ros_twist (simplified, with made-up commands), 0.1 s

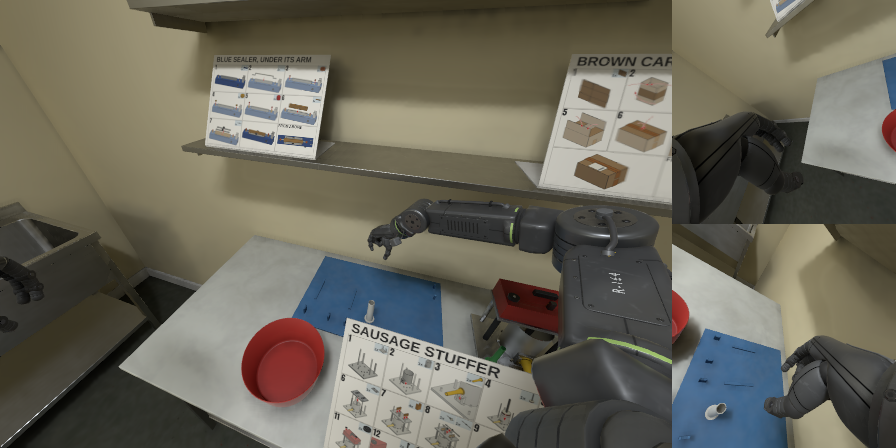R 567 -386 344, -1 0 -100, 96 27 -1, 25, tips 13 13 105, 13 66 105, 5 37 62, -8 34 55, -18 32 50. L 494 273 550, -1 0 -100, -100 0 1, 36, tips 13 -15 104, 20 -64 106, 5 -64 105, -8 -34 55, -18 -33 50. Base. Head -25 35. Camera 140 -32 825, 74 -36 -57, -43 -90 1

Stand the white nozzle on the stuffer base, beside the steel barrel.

right_twist: {linear: {x: -0.008, y: -0.011, z: 0.000}, angular: {x: 0.02, y: -0.02, z: 0.00}}
right_gripper: {position: 0.025}
right_thumb: {thumb_x: 0.000, thumb_y: 0.000, thumb_z: 0.000}
right_index: {index_x: 0.000, index_y: 0.000, index_z: 0.000}
right_middle: {middle_x: 0.000, middle_y: 0.000, middle_z: 0.000}
right_ring: {ring_x: 0.000, ring_y: 0.000, ring_z: 0.000}
right_little: {little_x: 0.000, little_y: 0.000, little_z: 0.000}
left_twist: {linear: {x: -0.009, y: -0.013, z: 0.006}, angular: {x: 0.02, y: -0.02, z: 0.00}}
left_gripper: {position: 0.037}
left_thumb: {thumb_x: 0.000, thumb_y: 0.000, thumb_z: 0.000}
left_index: {index_x: 0.000, index_y: 0.000, index_z: 0.000}
left_middle: {middle_x: 0.000, middle_y: 0.000, middle_z: 0.000}
left_ring: {ring_x: 0.000, ring_y: 0.000, ring_z: 0.000}
left_little: {little_x: 0.000, little_y: 0.000, little_z: 0.000}
cmd_vel: {linear: {x: -0.003, y: -0.003}, angular: {z: 0.00}}
head: {pan: 0.00, tilt: 0.00}
